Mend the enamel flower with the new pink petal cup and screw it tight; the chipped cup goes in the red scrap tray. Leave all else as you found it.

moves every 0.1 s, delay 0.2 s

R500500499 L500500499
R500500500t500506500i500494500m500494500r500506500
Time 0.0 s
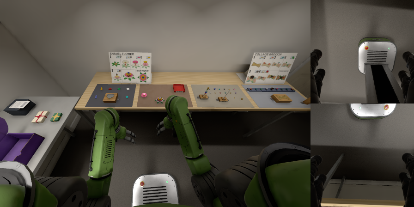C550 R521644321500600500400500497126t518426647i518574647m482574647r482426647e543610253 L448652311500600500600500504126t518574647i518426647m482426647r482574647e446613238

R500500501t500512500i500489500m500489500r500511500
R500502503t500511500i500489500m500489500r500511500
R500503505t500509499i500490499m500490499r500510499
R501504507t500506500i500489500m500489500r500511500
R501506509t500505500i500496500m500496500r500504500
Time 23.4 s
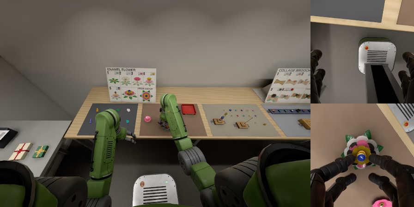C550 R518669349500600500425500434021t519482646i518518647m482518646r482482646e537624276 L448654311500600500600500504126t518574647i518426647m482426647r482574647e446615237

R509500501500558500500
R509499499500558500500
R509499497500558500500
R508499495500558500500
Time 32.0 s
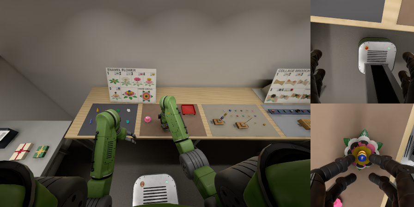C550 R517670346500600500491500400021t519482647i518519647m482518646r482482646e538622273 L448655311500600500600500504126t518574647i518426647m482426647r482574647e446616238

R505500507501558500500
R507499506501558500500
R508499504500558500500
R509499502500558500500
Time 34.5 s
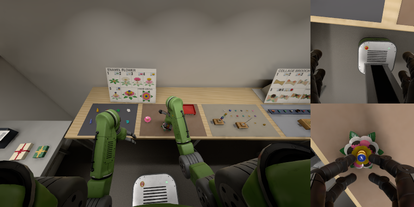C550 R525670343500600500546500589018t519483647i518517647m482518646r482482646e540635273 L448655311500600500600500504126t518574647i518426647m482426647r482574647e446616238

R500500499t500500499i500499499m500496500r500504500
Rm500496500r500504500
Rt500502499i500497499m500498500r500501500
Rt500505499i500492498m500497499r500504499
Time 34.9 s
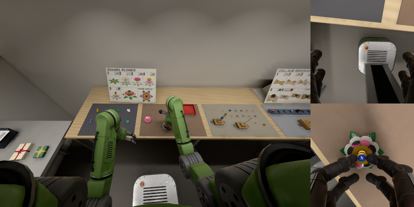C550 R525670343500600500546500589014t519485647i518515647m482513646r482487646e540635273 L448655311500600500600500504126t518574647i518426647m482426647r482574647e446616238

Rt500509497i500487495m500492496r500508496
Rt500511496i500484494m500489495r500511495
Rt500510496
R500501499t500506498i500490497m500499500r500501500
R500503499500498500500
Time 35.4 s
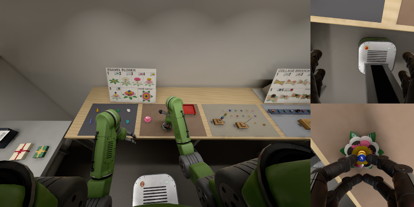C550 R525670343500600500546500589011t519487646i518513647m482507644r482494644e540635273 L448655311500600500600500504126t518574647i518426647m482426647r482574647e446616238

R501503500500489500500
R501502502500477500500
R501502505500461500500t500507498i500488496m500497499r500503499
R500502507500448499500
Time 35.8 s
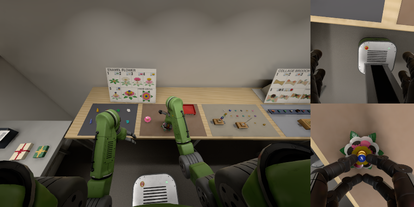C550 R526670344500600500536500593011t519486646i518514647m482507644r482493644e540635274 L448655311500600500600500504126t518574647i518426647m482426647r482574647e446616238

R499502507500443499500t500509497i500487495m500496498r500505498
R497502507499442500500t500510496i500486494m500495497r500506497
R495503506499441500500
R494503505500441500500
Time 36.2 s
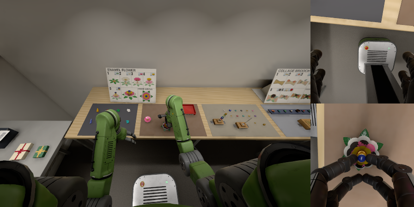C550 R526670347500600500473500596011t519486647i518513647m482507644r482494644e540633276 L448655311500600500600500504126t518574647i518426647m482426647r482574647e446616238

R492502503501441500500
R492502501501441500500
R491502499500441500500
R491503498500441500500
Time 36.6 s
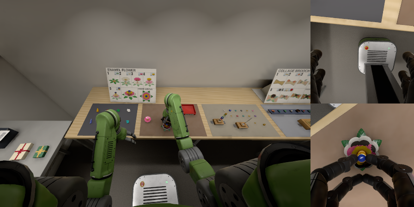C550 R523670350500600500405500532011t519486646i518513647m482507644r482494644e538629278 L448655311500600500600500504126t518574647i518426647m482426647r482574647e446616238

R492503496500441500500t500508497i500488496m500497499r500503499
R493502494500441500500t500506498i500490497m500499500r500501500
R494502492501440500500
R495502491501441500500
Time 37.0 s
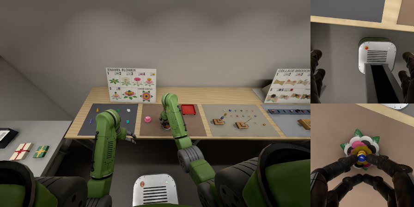C550 R519670350500600499414500449011t519487646i518514647m482507644r482494644e537626278 L448655311500600500600500504126t518574647i518426647m482426647r482574647e446616238

R497502490500441500500
R499503490500441500500
R501503489500441501500
R503502490500441500500
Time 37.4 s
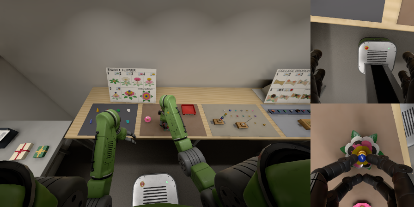C550 R517670347501600500483500401011t519486646i518514647m482507644r482494644e538624274 L448655311500600500600500504126t518574647i518426647m482426647r482574647e446616238

R505502491499441500500t500508497i500487495m500496498r500503498
R506502491499441500500
R508503493500441500500i500486495m500495498r500504498
R509502495500441500500
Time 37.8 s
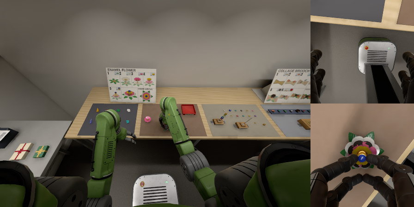C550 R518670343501600500564500423011t519487646i518514647m482507644r482494644e539621270 L448655311500600500600500504126t518574647i518426647m482426647r482574647e446616238

R509502497499441500500
R509503498499443500500
R508502500499455500500t500506498i500490497m500499500r500501500
R505502500499468500500
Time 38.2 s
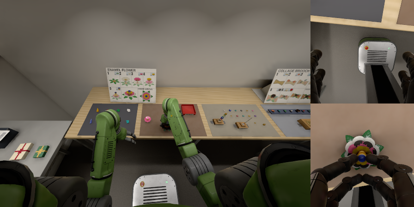C550 R521670341501600500599500489011t519487646i518513647m482506644r482494644e540619268 L448655311500600500600500504126t518574647i518426647m482426647r482574647e446616238

R503501500499483500500
R501500499500494500500t500505498i500492497
Rt500502500i500497499m500499500r500501500
R500500499t500499500i500501500m500501500r500499500
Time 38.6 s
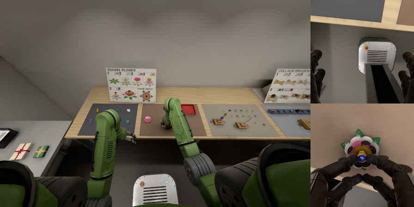C550 R523670342500600500593500538011t519486647i518513647m482507644r482493644e541616267 L448655311500600500600500504126t518574647i518426647m482426647r482574647e446616238

Rt500498500i500501500
Rt500498500i500502500m500502500r500498500
Rt500497500i500502500m500503500r500497500
Rt500497500i500504500m500504500r500496500
Rm500504500r500496500
Rm500506501r500494501
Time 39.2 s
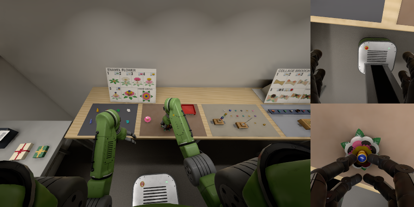C550 R523670341500600500592500538017t519484647i518516647m482509645r482491645e541616267 L448655311500600500600500504126t518574647i518426647m482426647r482574647e446616238

Rm500506502r500494502
R500499499500502500500i500500499
R499499498500511500500m500503501r500497501
R497498498500522500500
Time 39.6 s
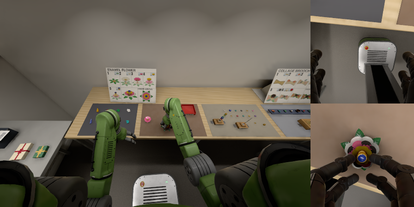C550 R523670341500600500592500538022t519481647i518519647m482515645r482485645e541616267 L448655311500600500600500504126t518574647i518426647m482426647r482574647e446616238

R494498498500538500500r500498500
R492498499500551500500m500501500r500499500
R491499500500557500500
R492499502500558500500
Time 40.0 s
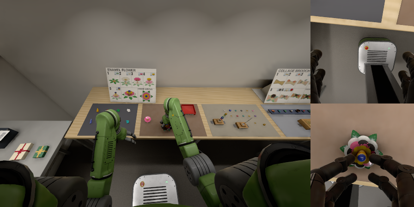C550 R521670341500600500600500496022t519481647i518519646m482518646r482482646e540619268 L448655311500600500600500504126t518574647i518426647m482426647r482574647e446616238

R493499504500558500500
R494499506500558500500
R495500507501559500500
R497500507501558500500
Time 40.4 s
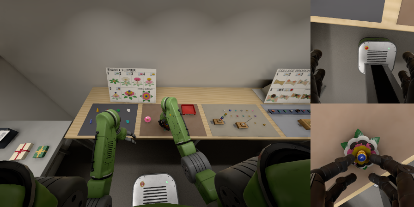C550 R518669343500600499562500421022t519481647i518519646m482518646r482482646e538622271 L448655311500600500600500504126t518574647i518426647m482426647r482574647e446616238

R499499507500558500500
R501499508500558500500
R503499508500558500500
R505499507500559500500
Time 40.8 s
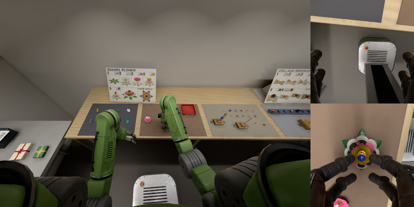C550 R517669346500600500480500402022t519481647i518519646m482518646r482482646e537625275 L448655311500600500600500504126t518574647i518426647m482426647r482574647e446616238

R507499506500559500500
R508500504500558500500
R509499502500558500500
R509499501500558500500
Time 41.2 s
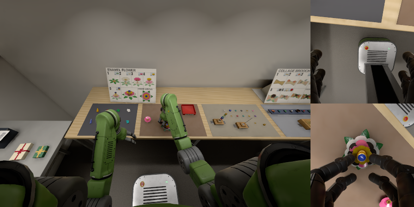C550 R519669349500600500418500443022t519481647i518519646m482518646r482482646e537627277 L448655311500600500600500504126t518574647i518426647m482426647r482574647e446616237

R509500499500558500500
R508500497500556500500
R507500496500545499500
R505500497500531499500
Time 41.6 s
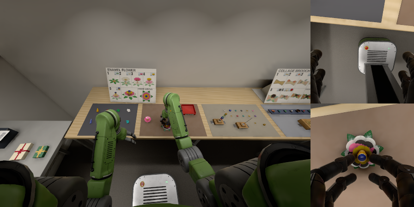C550 R522670350500600500403500525022t519481647i518519646m482518646r482482646e538630278 L448655311500600500600500504126t518574647i518426647m482426647r482574647e446616237

R502500498500516500500
hold
R500500499
hold
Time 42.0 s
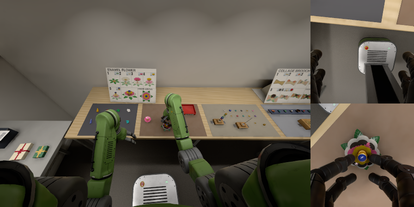C550 R524670349500600500427500569022t519481647i518519646m482518646r482482646e539632278 L448655311500600500600500504126t518574647i518426647m482426647r482574647e446616237

hold
R501501499
R501503499t500503500i500498500m500498500r500502500
Rt500505500i500495500m500496500r500505500
Rt500505500m500496500
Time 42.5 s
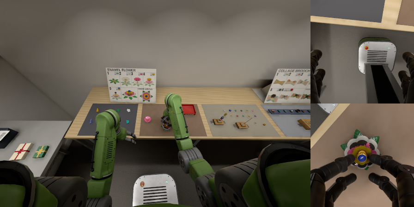C550 R525670349500600500427500568022t519481647i518519646m482518646r482482646e539633277 L448655311500600500600500504126t518574647i518426647m482426647r482574647e446616237

Rt500505500i500495500m500496500r500505500
R500500499t500501500i500501500m500496500r500505500
Rm500496500
Rt500504498i500496498m500498499r500502499
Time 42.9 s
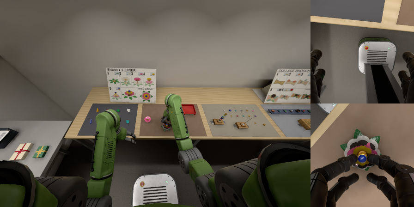C550 R525671349500600500427500568014t519486647i518516647m482514646r482487647e539633277 L448655311500600500600500504126t518574647i518426647m482426647r482574647e446616237

Rt500508497i500489497m500494497r500506497
Rt500511496i500484495m500489495r500511495
Rt500512496i500483494m500489495r500511495
hold
